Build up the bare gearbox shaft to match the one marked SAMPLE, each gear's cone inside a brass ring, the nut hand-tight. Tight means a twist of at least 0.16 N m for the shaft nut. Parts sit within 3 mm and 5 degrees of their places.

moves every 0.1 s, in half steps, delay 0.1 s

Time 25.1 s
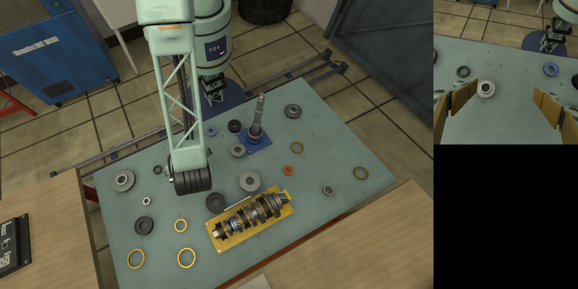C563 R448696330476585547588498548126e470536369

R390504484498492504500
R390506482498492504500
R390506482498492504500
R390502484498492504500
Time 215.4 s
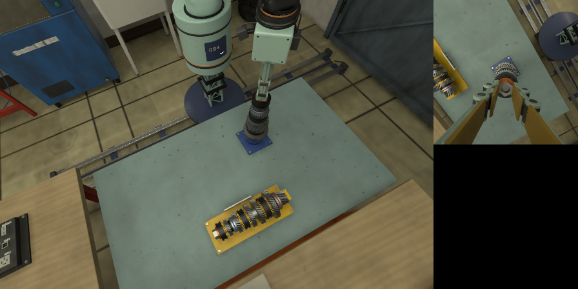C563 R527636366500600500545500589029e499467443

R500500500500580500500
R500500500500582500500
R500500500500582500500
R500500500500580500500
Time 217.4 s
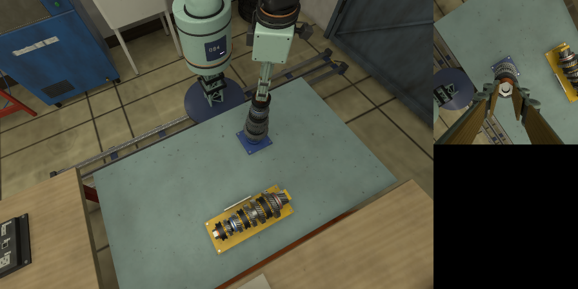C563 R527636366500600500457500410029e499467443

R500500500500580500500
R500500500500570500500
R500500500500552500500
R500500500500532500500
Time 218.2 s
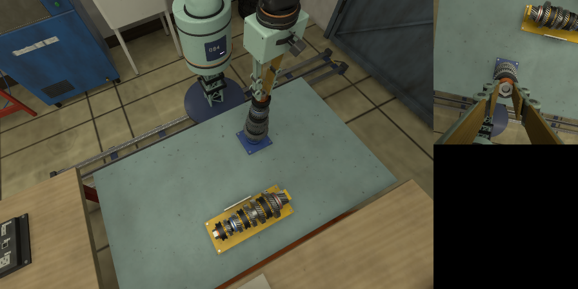C563 R527636366500600500414500448029e499467443

hold
hold
hold
hold
R500500500500478500500
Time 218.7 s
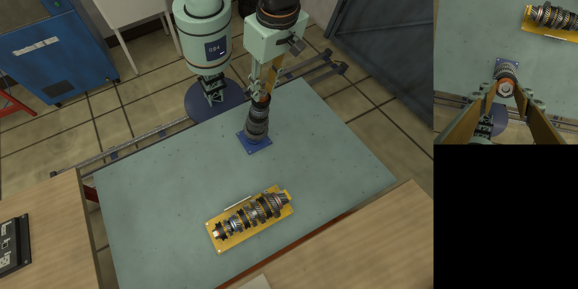C563 R527636366500600500414500448042e499467443

R500500500500444500500
R500500500500424500500
R500500500500420500500
R500500500500420500500
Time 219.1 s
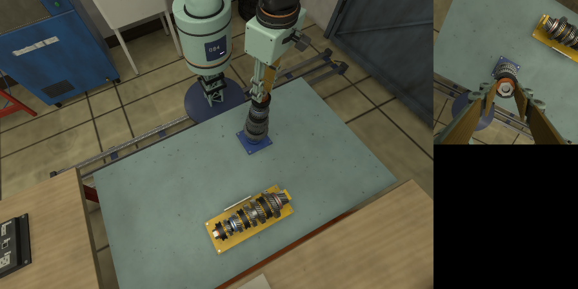C563 R527636366500600500444500417042e499467443

R500500500500420500500
R500500500500420500500
R500500500500420500500
R500500500500420500500
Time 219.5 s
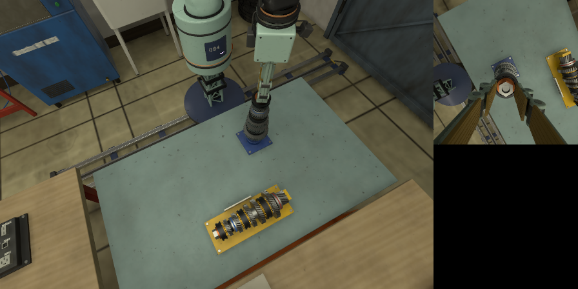C563 R527636366500600500503500400042e499467443

R500500500500420500500
R500498500500418500500
R500500500500420500500
R500500500500420500500
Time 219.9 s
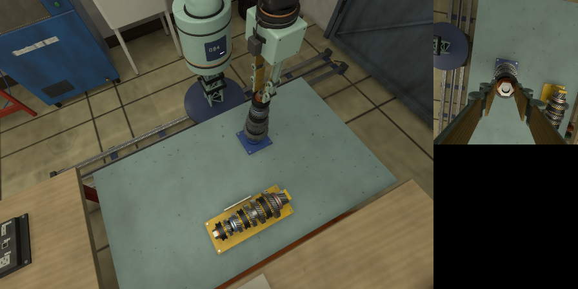C563 R527636366500600500567499426042e499467443

R500500498500420502500
R500500500500420502500
R500500500500420500500
R500500500500420500500
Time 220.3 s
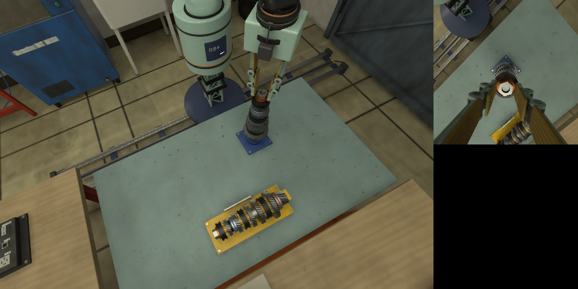C563 R527636366500600500596500471042e499467443

R500500500500420500500
R502500500500420500500
R500500500500420500500
R500500500500418500500
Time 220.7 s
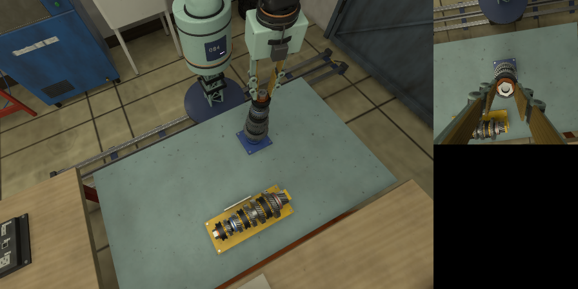C563 R527636366500600500594500533042e499467443

R500500500500418500500
R500500500500420500500
R500500500500420502500
R500500500500420502500
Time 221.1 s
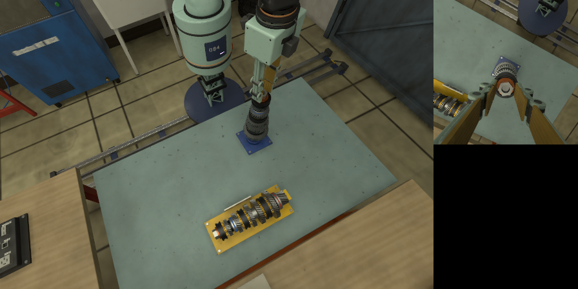C563 R527636366500600500550500586042e499467443

R500500500500420500500
R498500500500420500500
R500500500500420500500
R500500500500420500500
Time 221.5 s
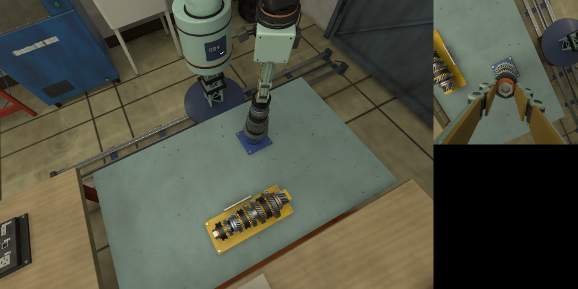C563 R527636366500600500490500600042e499467443

R500500500500420500500
R500500500500420500500
R500500500500420500500
R500500500500424500500
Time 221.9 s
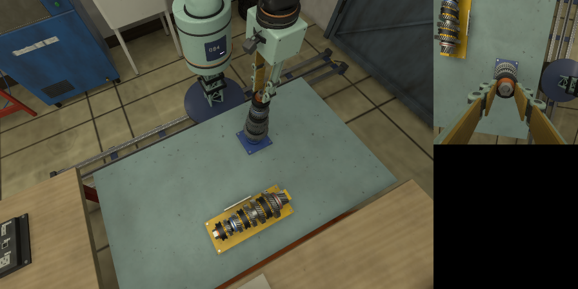C563 R527636366500600500434500575042e499467443

R500500500500438500500
R500500500500456500500
R500500500500480500500
R500500500500496500500
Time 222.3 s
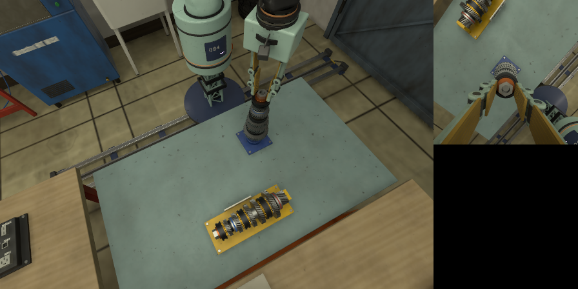C563 R527636366500600500413500549042e499467443

hold
R500500500500500500476
hold
hold
hold
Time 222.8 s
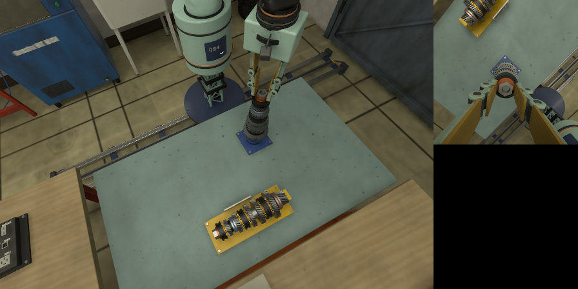C563 R527636366500600500412500548029e499467443

hold
hold
R500500500500508500500
R500500500500538500500
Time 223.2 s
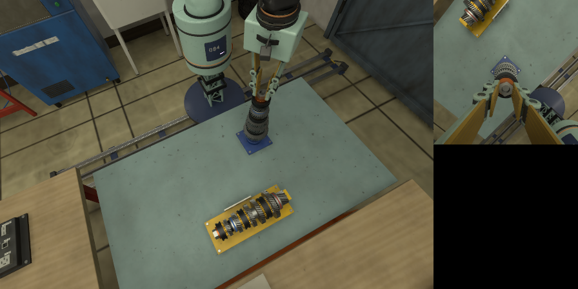C563 R527636366500600500414500550029e499467443

R500500500500568500500
R500500500500580500500
R500500500500580500500
R500500500500580500500
